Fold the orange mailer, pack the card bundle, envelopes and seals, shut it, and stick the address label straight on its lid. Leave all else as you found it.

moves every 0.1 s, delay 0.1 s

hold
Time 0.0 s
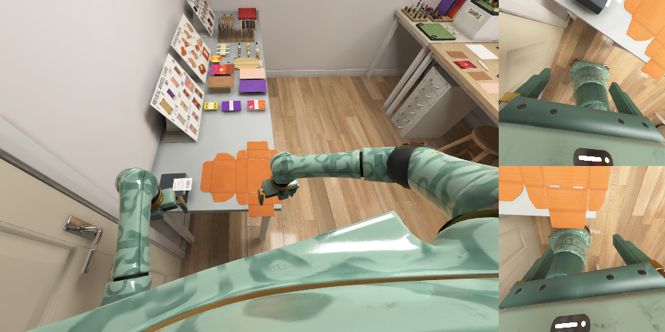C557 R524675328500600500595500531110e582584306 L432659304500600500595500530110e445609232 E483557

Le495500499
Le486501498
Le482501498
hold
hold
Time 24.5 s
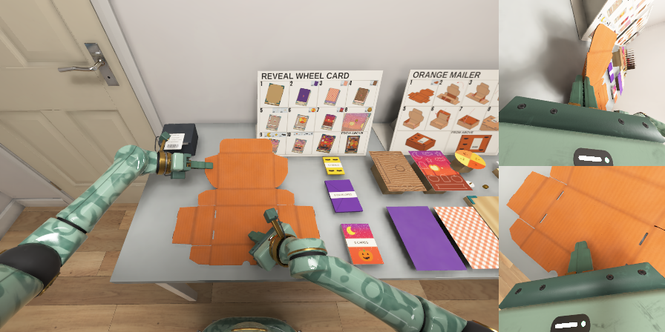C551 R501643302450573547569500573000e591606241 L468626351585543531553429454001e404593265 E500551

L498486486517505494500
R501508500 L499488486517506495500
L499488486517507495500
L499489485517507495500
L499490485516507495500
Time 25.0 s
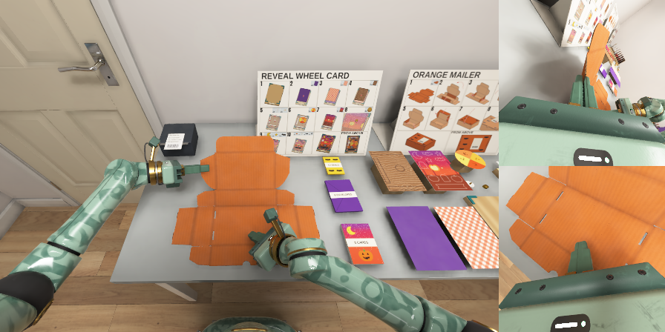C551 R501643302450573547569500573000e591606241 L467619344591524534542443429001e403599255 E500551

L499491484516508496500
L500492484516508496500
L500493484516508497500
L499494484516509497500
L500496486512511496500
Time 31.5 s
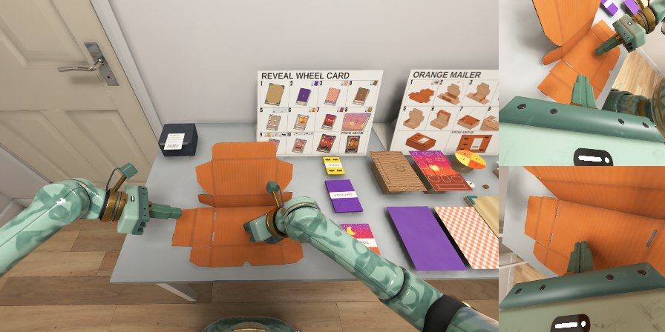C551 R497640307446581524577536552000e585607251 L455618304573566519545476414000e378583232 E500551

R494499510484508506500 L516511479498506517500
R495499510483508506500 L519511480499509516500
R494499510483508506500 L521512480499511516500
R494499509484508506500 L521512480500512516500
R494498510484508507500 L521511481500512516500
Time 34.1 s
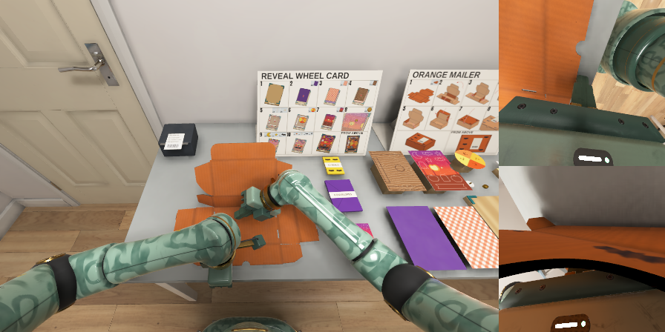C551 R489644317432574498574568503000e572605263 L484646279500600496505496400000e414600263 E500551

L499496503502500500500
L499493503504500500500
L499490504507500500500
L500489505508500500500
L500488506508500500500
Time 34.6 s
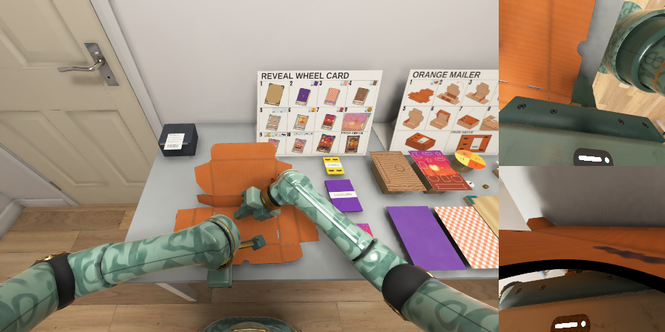C551 R489644317432574498573568503000e572605263 L484643280500600503504503400000e414600264 E500551

L499487508508499500500
L499487510507500500500
L499487513503500500500
L499488515499500499515
L499490513495500499500
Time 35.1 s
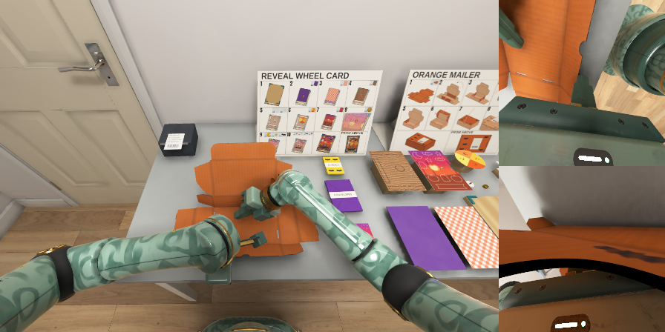C551 R489644317432574498574568503000e572605263 L483637283499599511505511401000e414598266 E500551

L499493510494499500527
L500492505493499500500
L500490502494500500522
L500487499496500499500
L500489498e499495505
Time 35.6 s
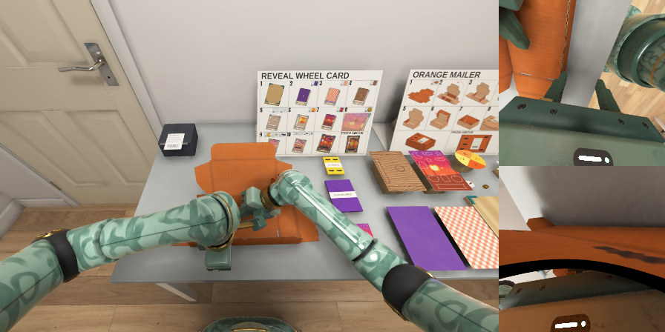C551 R489644317432574498573568503000e572605263 L483632285499600500505500400054e414594273 E500551

L499502500e501504495
L499517503e502513485
L499525505e503515481
L499524507500500500480e503513483
L499515511
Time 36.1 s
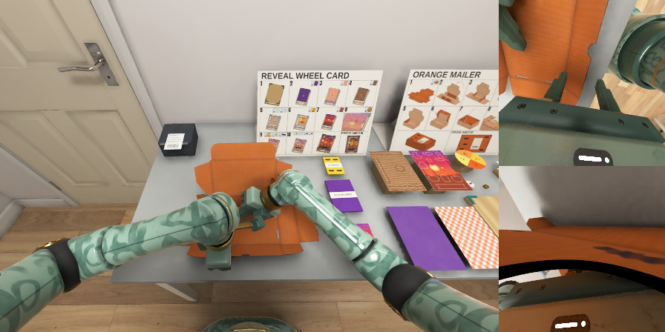C551 R489644317432574498573568503000e572605263 L483638286500600499505499400052e415597269 E500551

L499505515501500500477
L499500518
R499509498 L498504520500500500492
L499511513500500500500
L500516505
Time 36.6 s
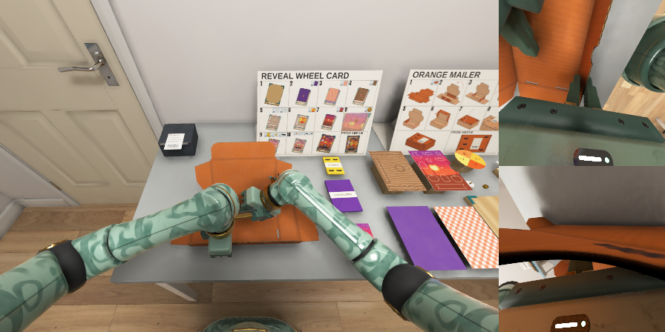C551 R489644317432573498573568503000e572605263 L483640294500600499505499400008e416597269 E500551

L500511501
L500505501
hold
hold
L499501500500500500492
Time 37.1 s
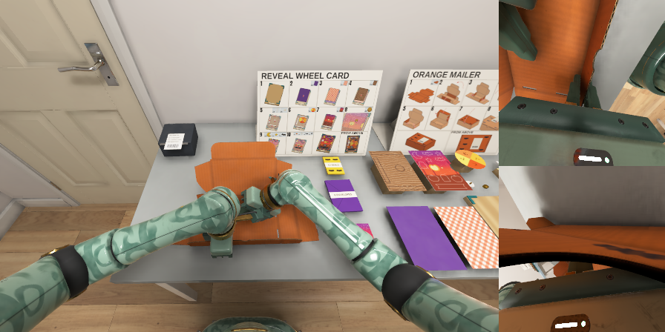C551 R489644317432573498573568503000e572605263 L483644295500600500505500400008e417599267 E500551

hold
L500501499
hold
hold
L500503499
L500504499
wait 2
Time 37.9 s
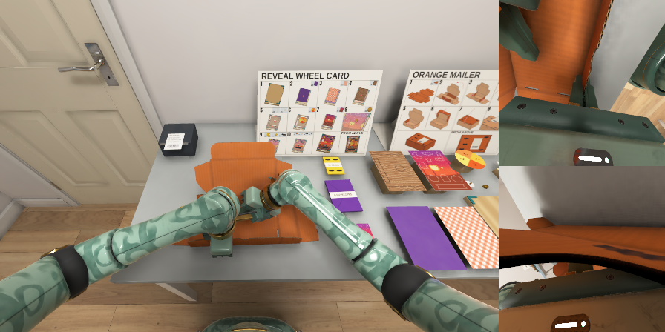C551 R489644317432573498573568503000e572605263 L483644295500600501505501400002e417599267 E500551

R502498498
R508488499500500498500
R526485498502502499500
R544486497504504500500
R553491495505504500500
R555492496505504500500e542493474
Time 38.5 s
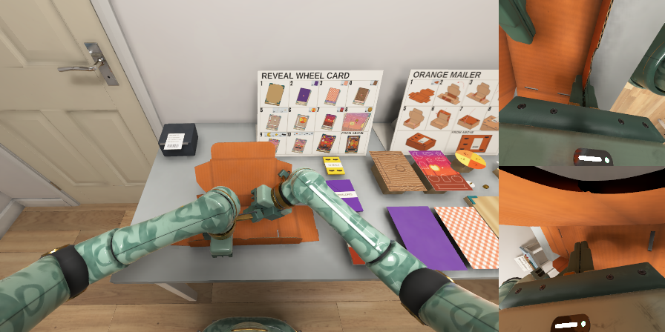C551 R499639316433574502574567503000e582604260 L483644295500600501505501400002e417599267 E500551

R556494499e538490478
R557497503e535486486
R556501510497497501500e529483499
R551504518494495501500e518483513
R538507530493494501500e501487530
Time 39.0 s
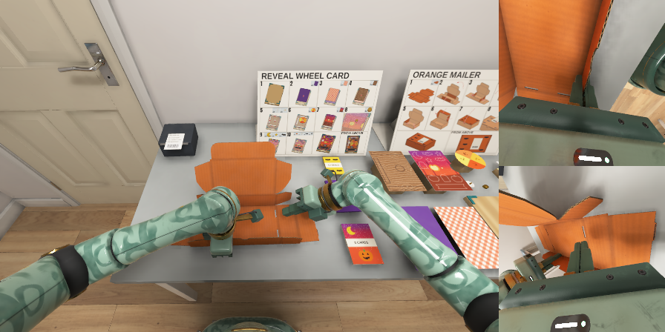C551 R527637317433574505574567503000e601598252 L483644295500600501505501400002e417599267 E500551

R522509540493494500500
R503510545495495500500
R489510542496496499500
R480508519
R480505495
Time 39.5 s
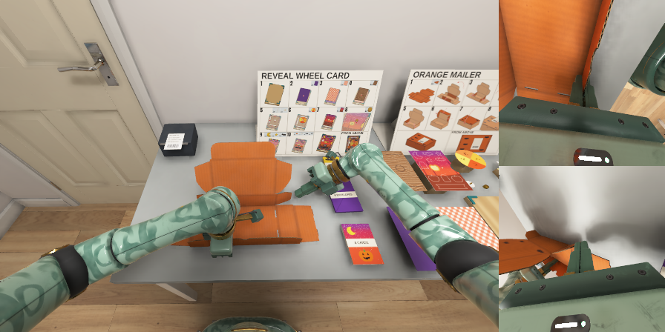C551 R536641337432573491573569503000e592592272 L483644295500600501505501400002e417599267 E500551

R490504476502502497500
R500502470505504496500
R500500470507505493500
R495500472509506489500
R490500477510507487500e508508475
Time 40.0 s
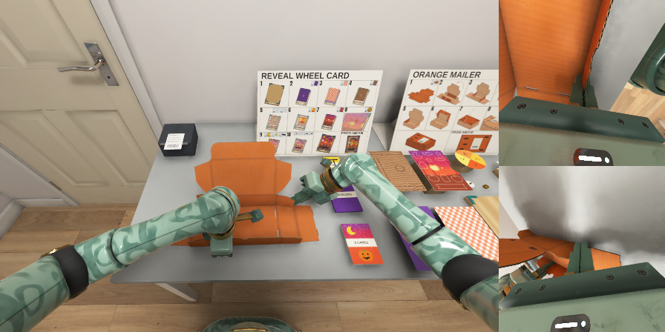C551 R532643327437577498577563503000e597596263 L483644295500600501505501400002e417599267 E500551

R487500482510507486500e500509481
R484499487511506485500
R482498490511505485500
R479498493511504485500
R478498496510504484500
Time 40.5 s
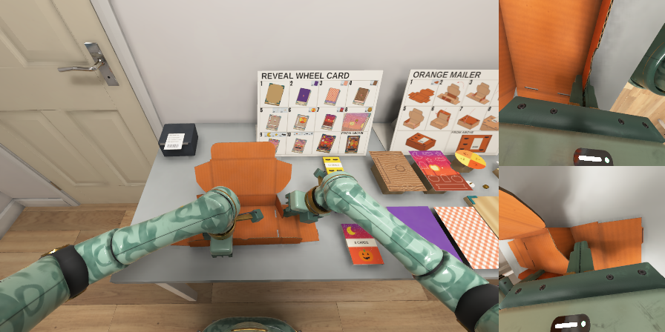C551 R525642318459589520591541504000e597600255 L483644295500600501505501400002e417599267 E500551

R476497502509503485500
R476497508508502487500
R478497514505501491500
R482496516
R491491507496499499500
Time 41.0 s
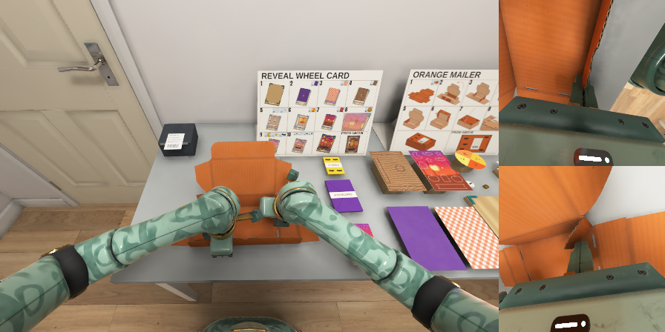C551 R513641320482592536598518504000e581605259 L483644295500600501505501400002e417599267 E500551

R500486495491498500500
R506479486486497500500
R509476480484497499500
R517478471487498499500
R526483462492499499500
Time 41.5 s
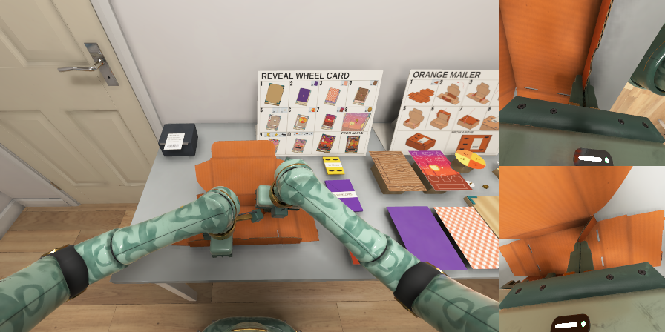C551 R513633317482596520598517504000e577603264 L483644295500600501505501400002e417599267 E500551

R530490454494499498500
R529496451493499496500
R524506454490498494500
R519516461488498493500e517496489
R511526480491499496500
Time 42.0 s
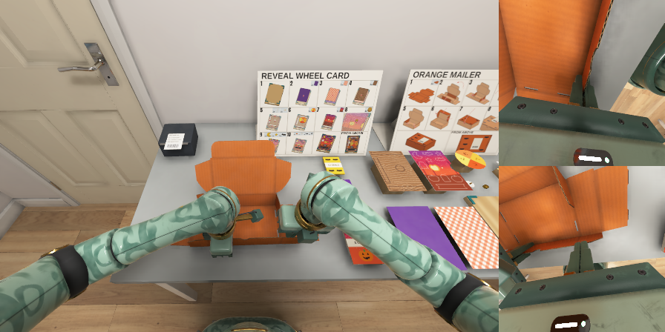C551 R526629296487599507599512504000e592601259 L483644295500600501505501400002e417599267 E500551

R506532501
R504525521499500504500
R501512533500500508500
R490503533500500507500e484503512
R478501528
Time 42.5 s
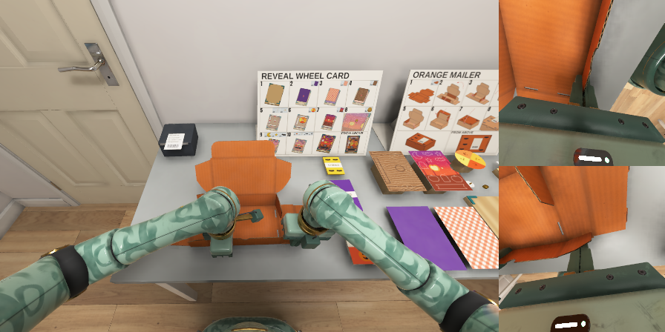C551 R529640298485599499599515504000e591603253 L483644295500600501505501400002e417599267 E500551

R467500515
R464499502
R469499490
R477497486
R489487492
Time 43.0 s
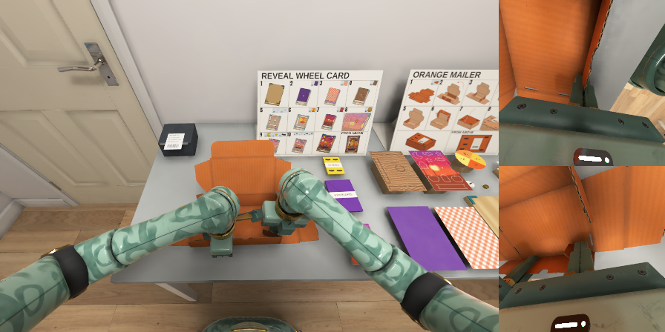C551 R515641303483599499598517504000e578605260 L483644295500600501505501400002e417599267 E500551

R501475502e501494512
R518471510500500498500
R532474513500500496500
R545485514500500494500
R552495513499500494500e533486500
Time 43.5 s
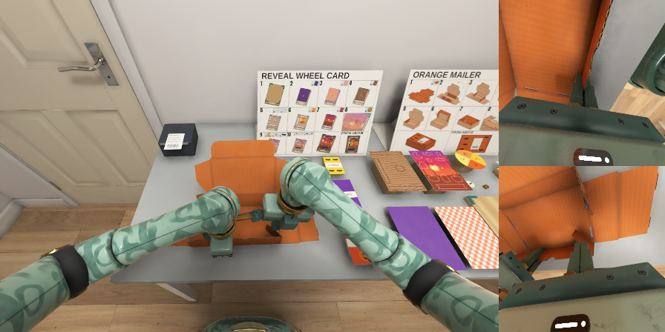C551 R519630304486599500599514504000e582601266 L483644295500600501505501400002e417599267 E500551

R556501513499500493500e531489493
R555503513500500493500e528490491
R551512512500500492500e520496487
R544523510500500493500
R527532506500500494500
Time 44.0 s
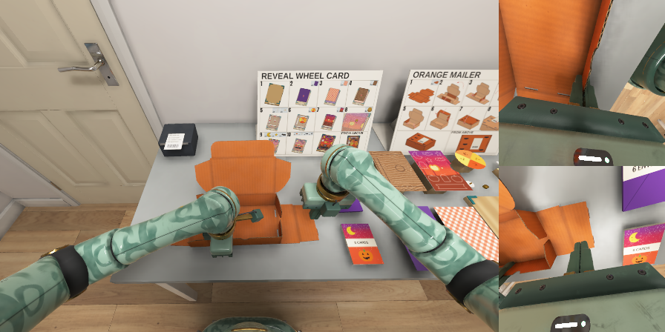C551 R546630312497600500600503504000e597596263 L483644295500600501505501400002e417599267 E500551

R511536502
R501531500
R499522500501500499500
R499511500
hold
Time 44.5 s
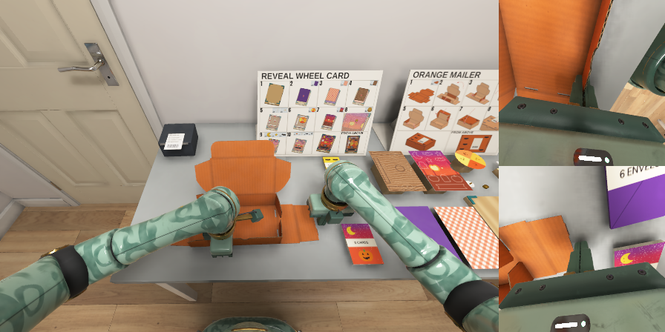C551 R553646313503600499600497504000e595601256 L483644295500600501505501400002e417599267 E500551

hold
R497503501500499500500
R495501502
R492501502
R491501502
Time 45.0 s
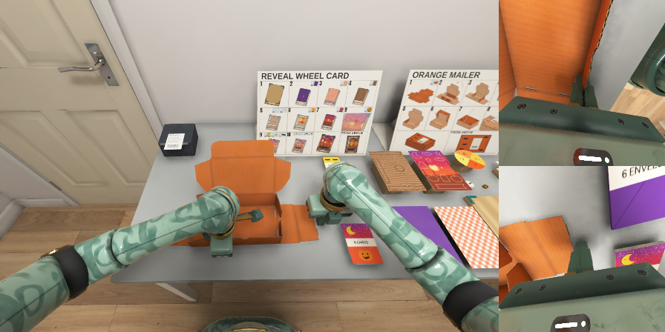C551 R552646314503600500600497505000e594601257 L483644295500600501505501400002e417599267 E500551

R492501501
hold
R495499500
R495497500
R495495500500500505500e500501498
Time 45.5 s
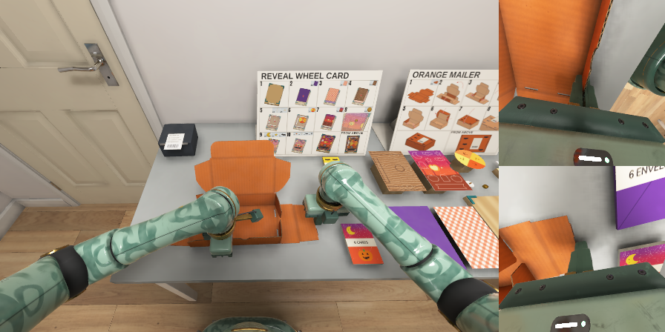C551 R551645314504600500600496505000e593601257 L483644295500600501505501400002e416599267 E500551

R495494499499500510500e503501494
R495493499499500515500e507501490
R494492499499499518500
R493492499499500519500
R492492499499500519500
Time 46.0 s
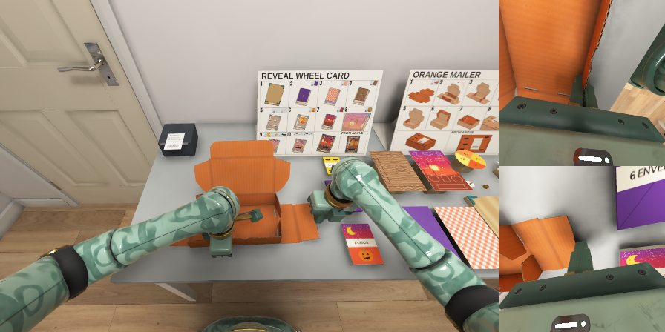C551 R550642314486599499599514505000e595601254 L483644295500600501505501400002e416599267 E500551

R491493499499500519500
R490494499499500519500
R490495499500500519500
R490497499500501519500e494507487
R490501499499501517500e491508489
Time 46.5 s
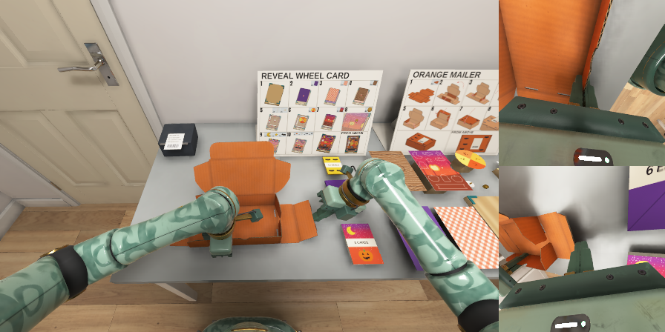C551 R547639314456590497589545505000e598601249 L483644295500600501505501400002e417599267 E500551

R490504499499500515500e490507492
R490506500500500511500
R491506500500500508500
R490500500500500507500
R489494500500500506500
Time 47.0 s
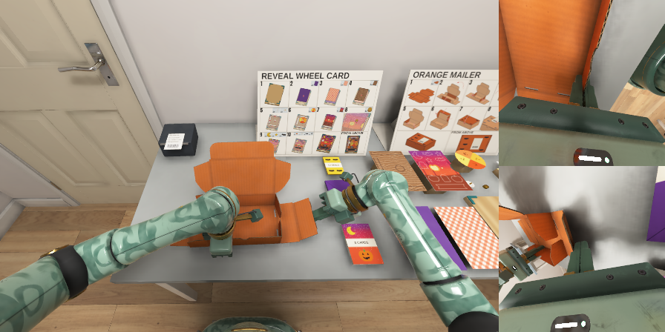C551 R542641313436576497576565504000e594605245 L483644295500600501505501400002e417599267 E500551

R492494500500500504500
hold
hold
hold
R491494500500500501520
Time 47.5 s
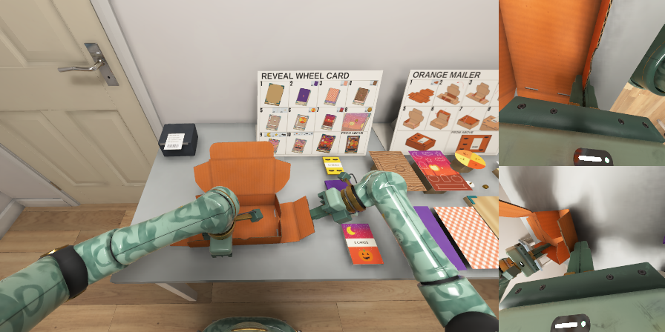C551 R539639313431572496572569504000e593605245 L483644295500600501505501400002e417599267 E500551

R484489501500499502532
R482488501500499501500
R483492500500500499505
R484496499500500496500e492503504
R483497499500500494500e490503506
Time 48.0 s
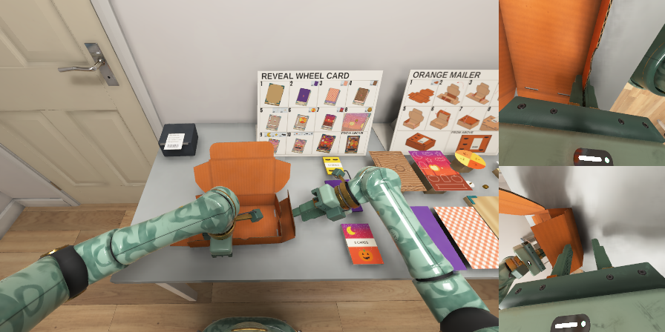C551 R533634313430572496571570504037e592605247 L483644295500600501505501400002e417599267 E500551

R477497499500500493500
R472497499500500492500
R470497499501500492500
R474499500502501492500
R482502501506503491500e484505501
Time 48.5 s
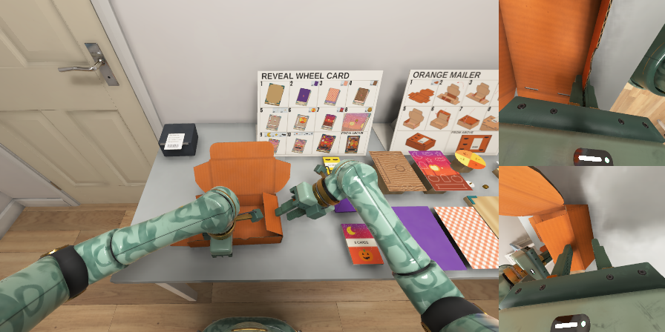C551 R521633313440580497580560505036e586606252 L483644295500600501505501400002e417599267 E500551

R492507503509505489496e486507493
R498509503511506488500
R499510504512506487493
R500509505513506488500
R501509506514505488500
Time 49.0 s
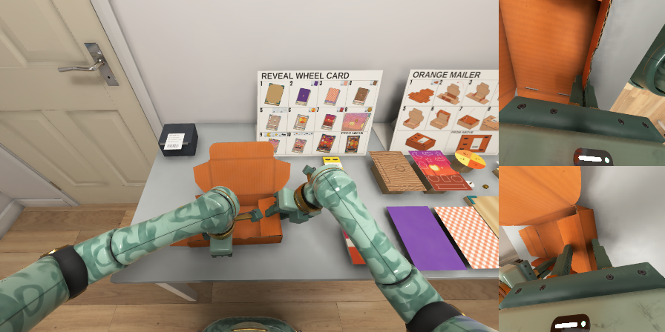C551 R516635314457589515590543506037e580609249 L483644295500600501505501400002e417599267 E500551

R502508506514505489500
R500507507515504490492
R501507507515504489500
R500506507515504489493
R501505508515503491500
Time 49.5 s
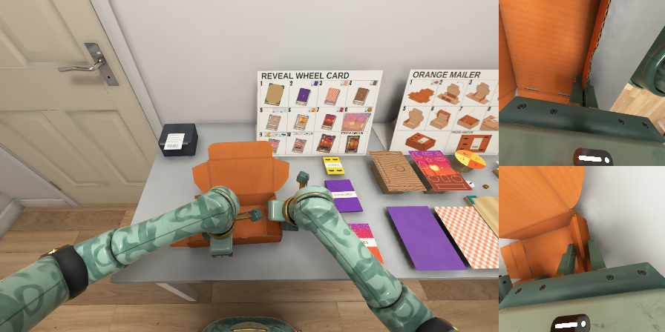C551 R517638317477588541597522506024e576611243 L483644295500600501506501400002e417599267 E500551

R502504509516502492490
R503503511517501492490
R504502510517501493500
R505502509515501494500 L500504496
R505502508511501494500
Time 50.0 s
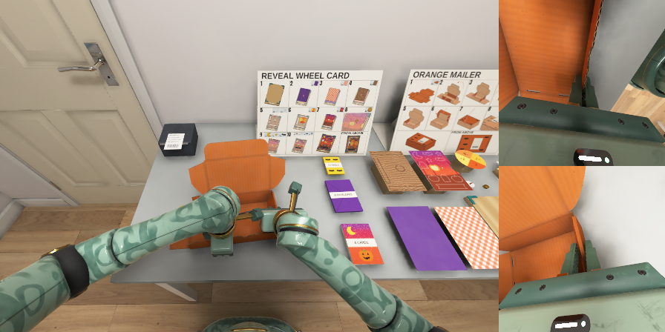C551 R518638320491575566600506507014e578611239 L483644296500600501506502400003e417599267 E500551

R505502507507501496500
R505502506504501497490
hold
R503501504501502498497
hold
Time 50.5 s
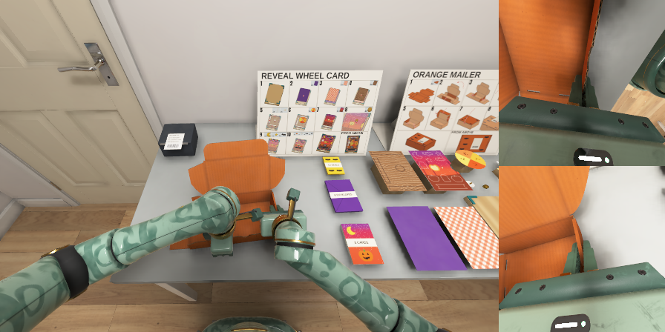C551 R518638321493568573600501509008e580611239 L483644295500600502506502400003e417599267 E500551

hold
hold
hold
hold
R502501508502501499500 L500504498499501500500
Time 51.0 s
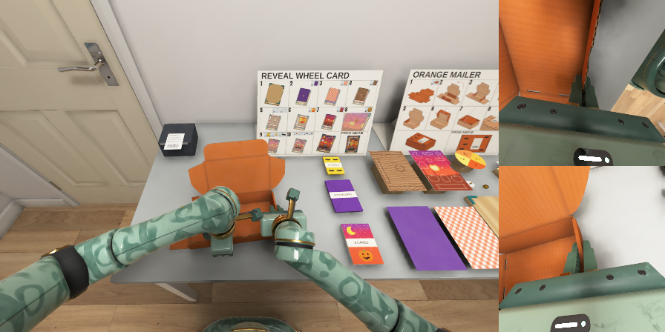C551 R518638321493568573600500509008e580611239 L483644295500600502506502400003e417599267 E500551

R500500511502499499506 L500504501500500500500
R499500513501497499500
R499501512501497499500
R500501508501498500500
R501500503500499500500
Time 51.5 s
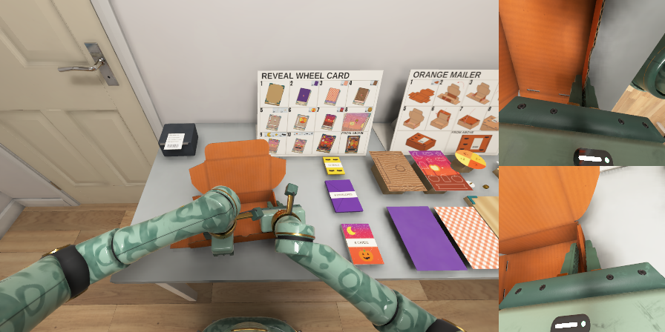C551 R517638325490567573599500514014e581610242 L483644296500600502507502400003e417599267 E500551

R501500501 L499504499
R501500501500500499493
hold
hold
hold
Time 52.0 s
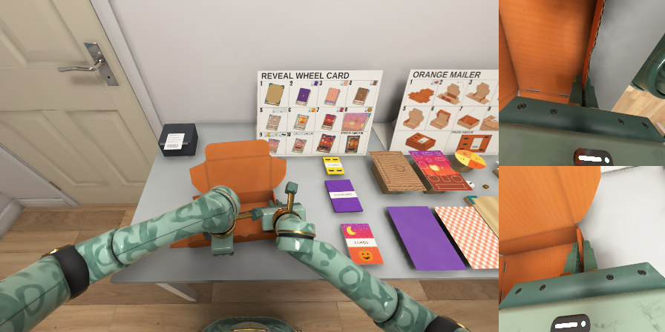C551 R517638326490567573599499514007e581610243 L483644296500600502507502400003e417599267 E500551

hold
hold
R498505500
R498510500
R498514499
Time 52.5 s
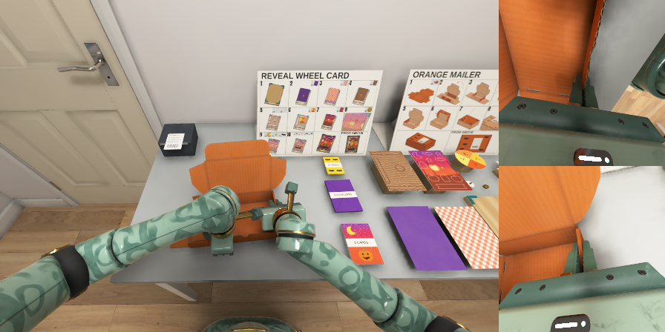C551 R517638326490567574599499514007e581610243 L483644296500600502508502400003e417599267 E500551

R498516499e502499502
R498515499
R498517499
R498518499
R498519500500499501497
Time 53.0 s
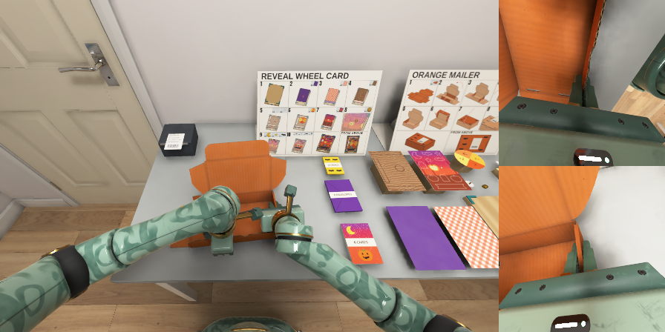C551 R517642327490567574599499514007e581610244 L483645297500600503508503400003e417599267 E500551

hold
hold
hold
hold
hold
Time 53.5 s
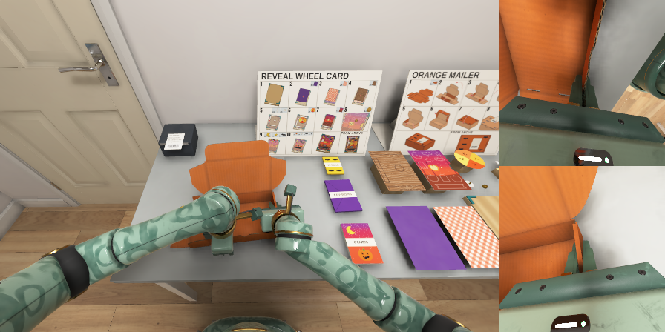C551 R517642327490568572599499514006e581610244 L483645297500600503508503400003e417599267 E500551

hold
hold
hold
hold
hold
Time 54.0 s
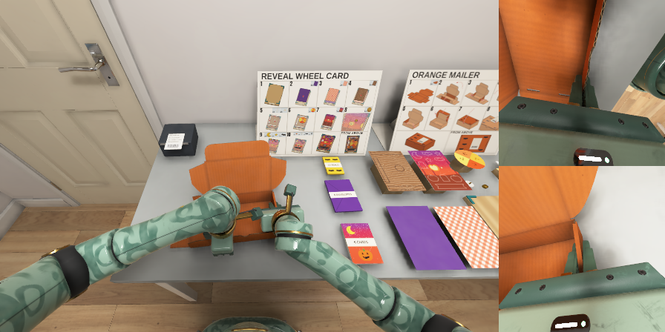C551 R517642326491569572599499513006e581610244 L483644297500600503508503400003e417599267 E500551

hold
hold
hold
R498516501503499501500
hold
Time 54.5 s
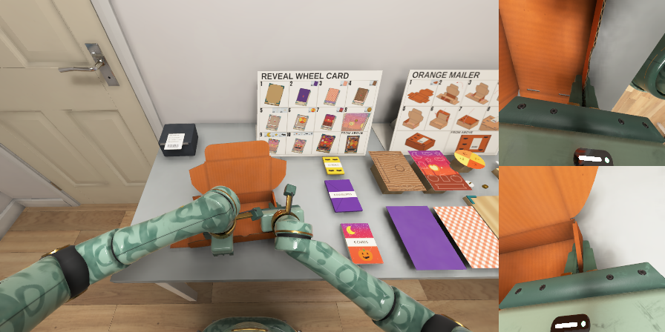C551 R517643326491569572599499514006e581610244 L483644297500600503508503400003e417599267 E500551

hold
hold
hold
hold
hold
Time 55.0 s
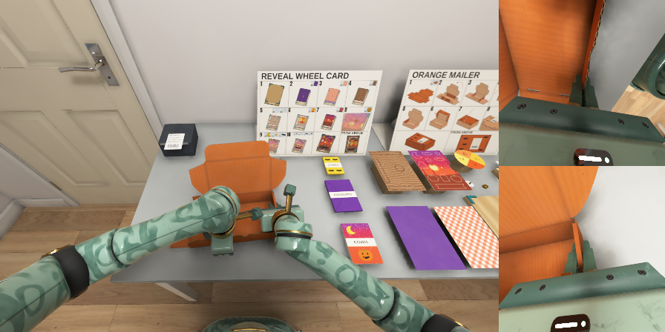C551 R517643326491569572599499514006e580610244 L483644297500600503508503400003e417599267 E500551

hold
hold
R499508501 L499494499499502500511
R499501501504500501500 L499482499
R500500502 L499464499499500499500
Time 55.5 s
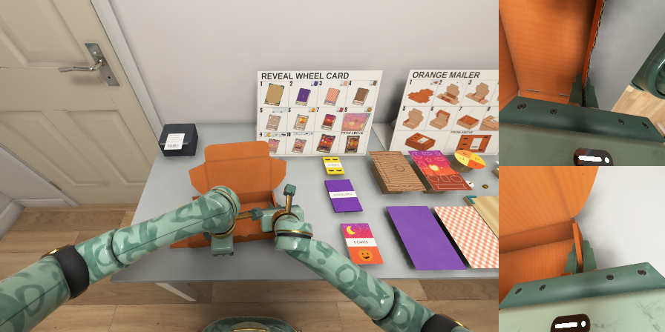C551 R517643326490570571599500514006e580610244 L483644296500600502507502400004e417599267 E500551

R500500502 L498457497499498499496
L493469495499492499500e491484514
L488486494499485499500e486492501
L485497492498482498500e483498492
L485500492498481498500e482499489
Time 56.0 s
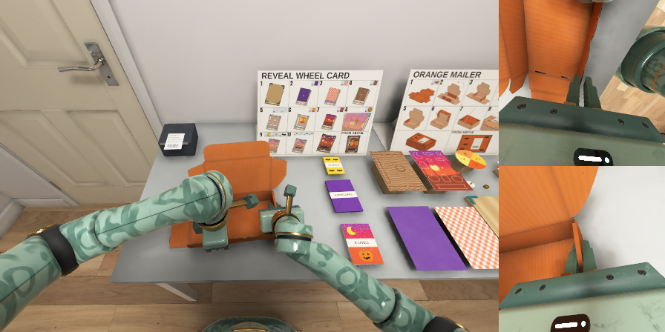C551 R517642326490568572599500514006e581610243 L480629294501600502518502402009e412592274 E500551

L485501492498481498500
L485501492499482498491
L485501492499482498500
L485501492499481498500
L485501492499481498500
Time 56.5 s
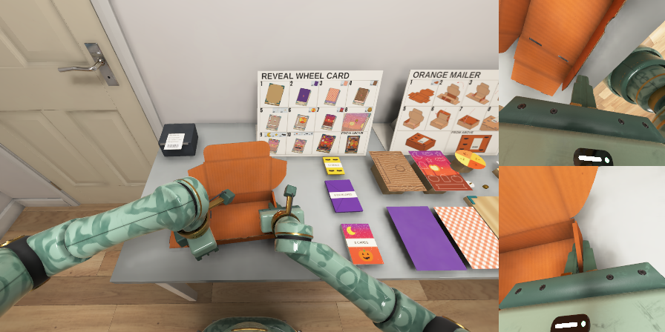C551 R517642326490568573599500514006e581610243 L472629289505600501550498413000e403591268 E500551

L484502493499482498500
L486510496499485498500e487504480
L489519499499489499500e492508477
L492525504499491499500e497509480
L494525510499492498500e499507484
